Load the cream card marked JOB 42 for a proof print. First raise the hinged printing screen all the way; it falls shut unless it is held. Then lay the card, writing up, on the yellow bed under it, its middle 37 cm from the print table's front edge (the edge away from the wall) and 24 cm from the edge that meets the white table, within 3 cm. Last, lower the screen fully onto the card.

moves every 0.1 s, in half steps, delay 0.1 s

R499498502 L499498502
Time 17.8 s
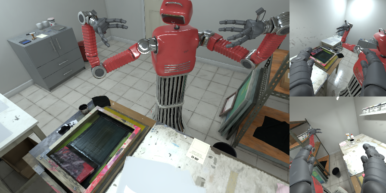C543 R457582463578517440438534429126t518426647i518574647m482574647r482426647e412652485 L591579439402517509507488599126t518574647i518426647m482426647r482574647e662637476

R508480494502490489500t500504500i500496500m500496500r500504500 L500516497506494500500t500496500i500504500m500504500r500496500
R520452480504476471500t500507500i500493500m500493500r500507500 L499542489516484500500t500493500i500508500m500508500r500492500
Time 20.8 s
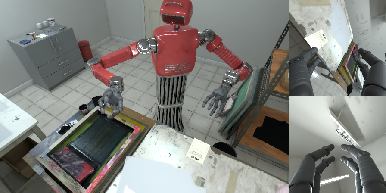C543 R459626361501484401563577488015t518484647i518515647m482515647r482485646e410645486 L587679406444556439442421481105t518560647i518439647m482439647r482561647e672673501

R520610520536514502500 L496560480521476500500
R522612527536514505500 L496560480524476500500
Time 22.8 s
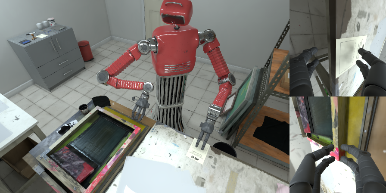C543 R475719428460568438536573557016t518484647i518516647m482515647r482485646e420671486 L581739389466577446458436436105t518560647i518439647m482439647r482561647e644691492

R503506505
R500500503
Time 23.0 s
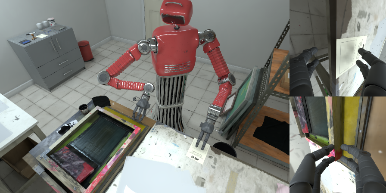C543 R476721429461568438536573558016t518484647i518516647m482515647r482485646e420672486 L581739389466577446458436436105t518560647i518439647m482439647r482561647e644691492

hold
hold
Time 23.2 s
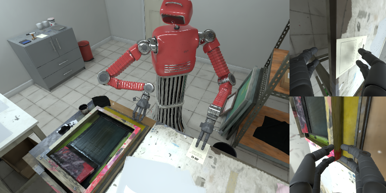C543 R476721429461568439537573558016t518484647i518516647m482515647r482485646e420672486 L581739390466577446458436436105t518560647i518439647m482439647r482561647e644691492

hold
hold
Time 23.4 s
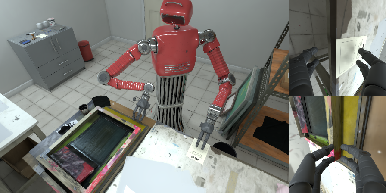C543 R476721429461568439537573558016t518484647i518516647m482515647r482485646e420672486 L581739390466577446459436436105t518560647i518439647m482439647r482561647e644691492

hold
R499494502 L500494503
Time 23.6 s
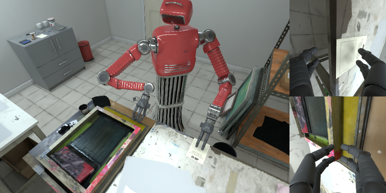C543 R476721429461568439537573558016t518484647i518516647m482515647r482485646e420672486 L581739390466577446459436436105t518560647i518439647m482439647r482561647e644691492

hold
hold
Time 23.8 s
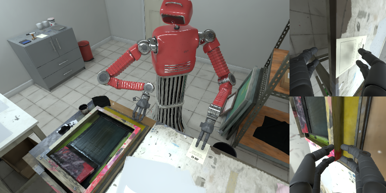C543 R476720429461568438537573558016t518484647i518516647m482515647r482485646e420672486 L581739390466577446459436436105t518560647i518439647m482439647r482561647e644691492

R500500500 L500500500
R498512496 L502508504
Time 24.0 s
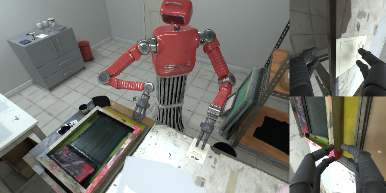C543 R476720429461568438537573558016t518484647i518516647m482515647r482485646e420672486 L581739390466577446459436436105t518560647i518439647m482439647r482561647e644691492

R495526493 L505516510
R492532491 L506520511
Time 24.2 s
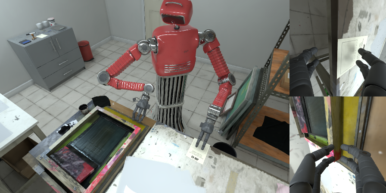C543 R476723428461568438537573558016t518484647i518516647m482515647r482485646e420672487 L582740390466577446458436436105t518560647i518439647m482439647r482561647e644691492

R492526491 L505516512
R491516486 L508510518
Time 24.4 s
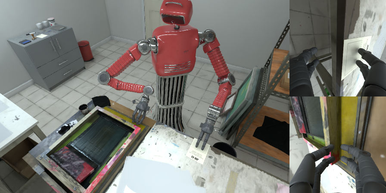C543 R475726427461568439536573558016t518484647i518516647m482515647r482485646e420673487 L582743391466577446459436436105t518560647i518439647m482439647r482561647e645692493

R489506482 L513504525r500499500
R487500481 L521500534
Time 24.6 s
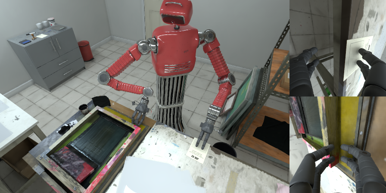C543 R474728426461569439537573558014t518486646i518516647m482515647r482485646e420673487 L583743393466576445459435436107t518562646i518439647m482439647r482563646e646692495

R483498477 L525494538t500498500r500497500
R481500473t500495502r500495503 L519482527r500497500
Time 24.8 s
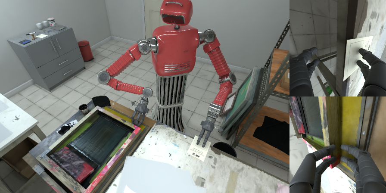C543 R473728425461568438536573558010t518490644i518516647m482515647r482490644e420672487 L586743397466576445459435436106t518562646i518439647m482439647r482562646e649693498

R478504470t500491503r500491504 L506470511
R480506472t500488505r500487506 L498474499r500500501
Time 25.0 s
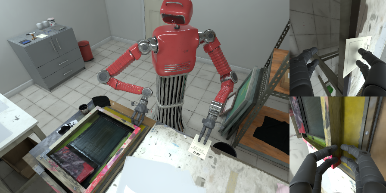C543 R473727424461568438537573558006t519494642i518516647m482515647r482495642e420672487 L588741400466576445459435436105t518560646i518439647m482439647r482560646e652693501

Rt500484507r500483507 L498488496r500501500
Rt500481508r500480508 L498496496
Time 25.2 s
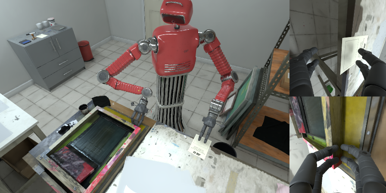C543 R473727423462568438537573558005t519495641i518516647m482515647r482496641e419671487 L588738400466576445459435436105t518560646i518439647m482439647r482560647e653692501

Rt499479508r500477509
Rt499477508r500475509
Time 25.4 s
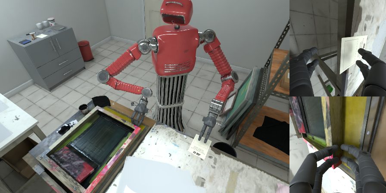C543 R473727424462568438537573558005t519495642i518516647m482515647r482496642e419671487 L588738401466576445459435436105t518560646i518439647m482439647r482561647e653692500

Rt499475508r500473509
Rt499473508r500471509
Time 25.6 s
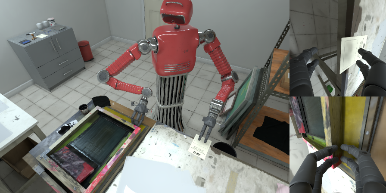C543 R473727424462569438537573558006t519494643i518516647m482515647r482494643e419671487 L588738401466576445459435436105t518560646i518439647m482439647r482561647e653692500

Rt499472508r500470508
Rt499471508r500469508 L497502495
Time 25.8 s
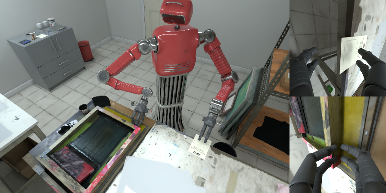C543 R473727424462569438537573558008t519492643i518516647m482515647r482493644e419671487 L588738401466576445459435436105t518560646i518439647m482439647r482561646e653692500

Rt499470508r500468508 L495504490
Rt499469507r500467507
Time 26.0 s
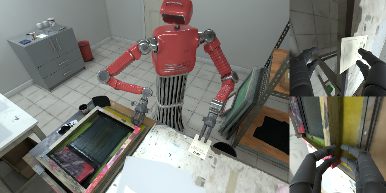C543 R473727425462569438537573558009t519491644i518516647m482515647r482491645e420672487 L588738400466576445459435436105t518560646i518439647m482439647r482561646e653692500

Rt499469507r500466507
Rt499468507r500465506
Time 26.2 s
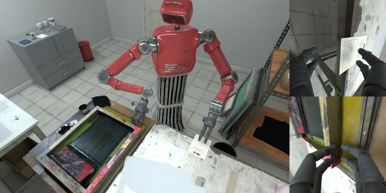C543 R474728425462569438537573558011t519489645i518516647m482515647r482490645e420672487 L588738400466576445459435436105t518560646i518439647m482439647r482561646e653692500

Rr500465506
Rr500464506 Lt500499500r500499500
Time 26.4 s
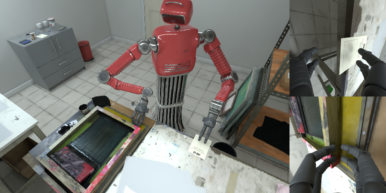C543 R474728425462569438537572558012t519488645i518516647m482515647r482489646e420672487 L588738400466576445459435436105t518560646i518439647m482439647r482561646e653692500

R477494466t499466506i500502500m500502500r500461505 L497500495496500505500t500496500i500503500m500503500r500495500
R478482470500502500500r500460504 L497498495486500509500t500495500i500504500m500504500r500495500
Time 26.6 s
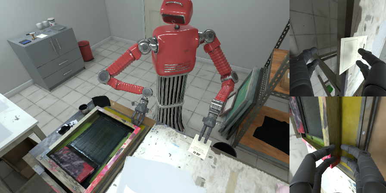C543 R474728425462569439537572559012t519488645i518516647m482515647r482489646e420672487 L588738400465576445459435436104t518560646i518440647m482440647r482560646e653692500

R478470470497502500500t499466505i500501500r500460504 L498496496481500513500i500504500m500504500r500495500e515510532
R478464470493502505500t499466505r500459504 L498492496477500514500i500504500m500504500r500495500
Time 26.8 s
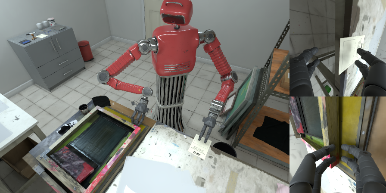C543 R474726425462570439537571559015t519486646i518517647m482517647r482487646e420672487 L587738399462571440462429440098t518556646i518442647m482442647r482557646e653693502

R478458467488502508500r500460503 L497494497477500514500t500499500i500504500m500504500r500494500
R477450466482502511500 L497496497480500514500t500498500i500504500m500504500r500494500
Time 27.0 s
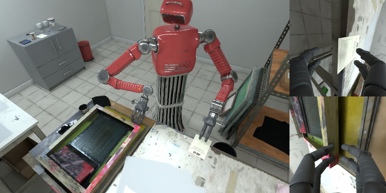C543 R474723426461568438536573558017t518484646i518517647m482517647r482485647e419671487 L587737399458563434466422447095t518555646i518444647m482444647r482554646e655694506

R475438465477502514500t499469504r500461502 L497496495480500514500t500497500i500504500m500504500r500494500
R475430462473502516500t499470504 L497496495478500513500t500497500i500504500m500504500r500494500
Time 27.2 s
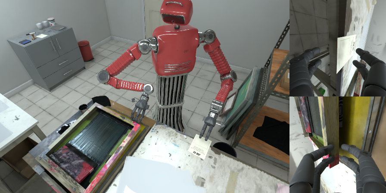C543 R474717425458562434533578553018t518483646i518517647m482517647r482483647e420671486 L587736399455555430470417453092t518554646i518447647m482447647r482550646e656696509

R472424459469500518500t499472504 L497496495478500513500t500497500i500504500m500504500r500494500
R470420455467500519500t500490504i500496499m500496499r500488503 L497496495480500514500t500497500i500505500m500505500r500495500
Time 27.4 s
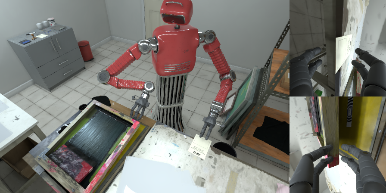C543 R473709424454553428528585545022t518480646i518517647m482517647r482479646e420671485 L587735399452546425475411461087t518552646i518449647m482449647r482547646e655698512

R468420451470500519500t500508499i500487495m500487495r500512497 L497498495486498509500t500496500i500505500m500505500r500495500
R467424450471500517500t500518495i500478490m500478490r500526491 Lt500496500i500505500m500505500r500495500
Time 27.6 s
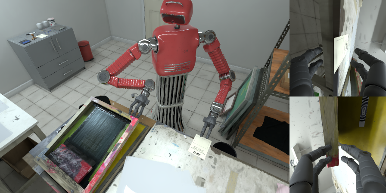C543 R472700422451540422521592534020t518480646i518515646m482515646r482479646e420671485 L587734398450538422479408468083t518550646i518452647m482452647r482544646e656699514

R469424454471500517500t500514495i500479490m500479490r500523491 Lt500496500i500505500m500505500r500495500
R470418455470500519500t500503501i500491497m500491497r500510497 Lt500496500i500505500m500505500r500495500
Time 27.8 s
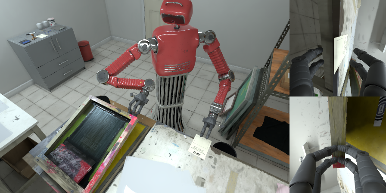C543 R469692418449528419515596524000t518494641i518506641m482505641r482493641e420669484 L587734398451537421480407468077t518548646i518454647m482454647r482541646e655700515

R469420454470500519500t500498502i500497500m500498500r500504500 Li500505500m500505500r500495500
R469424454470500519500t500496503i500502502m500503502r500500501 Lt500496500i500505500m500505500r500495500
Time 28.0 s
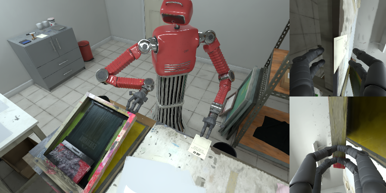C543 R468682416447516416508599513000t518494642i518505641m482504641r482493642e419667483 L587734398451537421480407469072t518545646i518457647m482457647r482538646e655700515

R467420453469500520500t500495503i500505504m500506503r500498502 Lt500495500i500505500m500505500r500495500
R467414453469500520500t500492503i500516507m500516507r500491504 Lt500495500i500505500m500505500r500495500
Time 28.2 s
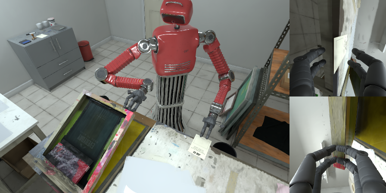C543 R465673412447503415502600502000t518490644i518503640m482503640r482491644e418664483 L587734398451537421480407468067t518543646i518460647m482460647r482535646e655700515

R467414450467500522500i500520508m500520508 Lt500495500i500505500m500505500r500495500
R464420447467502522500i500522508m500522508 Lt500495500i500505500m500505500r500495500
